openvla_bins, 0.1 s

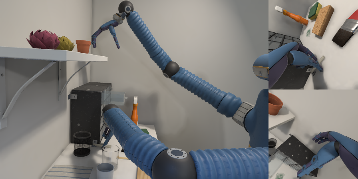R -158 -247 1104, -6 99 14, -100 -6 1, 116, tips 15 -27 139, 23 111 142, 6 111 142, -11 111 137. L -157 294 1044, -39 90 20, -21 12 -97, 16, tips 16 -16 144, 15 -58 143, 6 -35 80, -9 -31 70. Camera 1315, 6 -99 -14

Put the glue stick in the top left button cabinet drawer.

128 128 128 128 128 128 255 128 128 128 128 128 128 128 128 128 128 128 128 128 129 129 128 128 128 0 128 128 128 128 129 128 128 128 128 128 128 128
